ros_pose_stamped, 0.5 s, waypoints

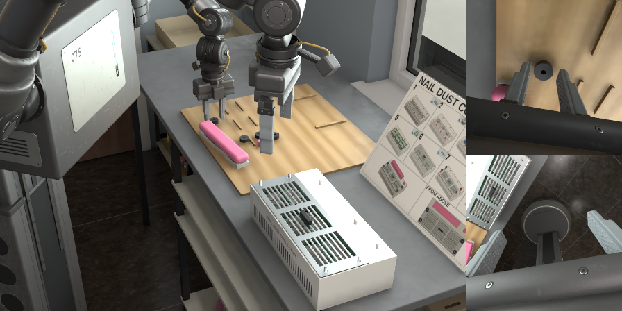R 519 -98 434, 0 0 -100, 0 -100 0, 110. L 157 576 34, -1 0 -100, 77 64 0, 36. Base. Camera 752 -1014 988, -27 80 -54, 95 31 -1
right_pose: {position: {x: 0.5185, y: -0.0982, z: 0.4342}, orientation: {x: 1.000, y: 0.000, z: 0.000, w: 0.000}}
right_gripper: {position: 0.1100}
left_pose: {position: {x: 0.1572, y: 0.5756, z: 0.0341}, orientation: {x: -0.423, y: -0.906, z: 0.001, w: 0.002}}
left_gripper: {position: 0.0355}
base: {forward: 0.0000, left: 0.0000, turn_left: 0.000}

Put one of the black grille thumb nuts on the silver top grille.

right_pose: {position: {x: 0.5181, y: -0.0989, z: 0.4344}, orientation: {x: 1.000, y: 0.000, z: 0.000, w: 0.000}}
left_pose: {position: {x: 0.1567, y: 0.5753, z: 0.0298}, orientation: {x: -0.422, y: -0.907, z: -0.001, w: -0.002}}
base: {forward: 0.0003, left: 0.0000, turn_left: -0.001}
